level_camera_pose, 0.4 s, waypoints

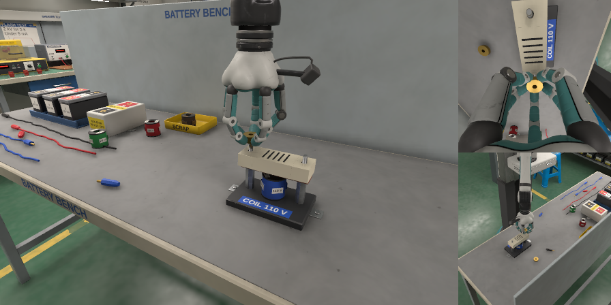R 40 176 453, 0 100 0, -100 0 -4, 23, tips 0 -18 146, 19 -6 146, 12 16 146, -12 16 146, -19 -6 146. Base. Camera 1128, 0 42 91, 100 1 0
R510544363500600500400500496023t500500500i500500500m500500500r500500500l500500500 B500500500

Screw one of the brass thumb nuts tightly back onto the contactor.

R510546363500600500400500496008t500513493i479508487m488484489r514486489l518504490
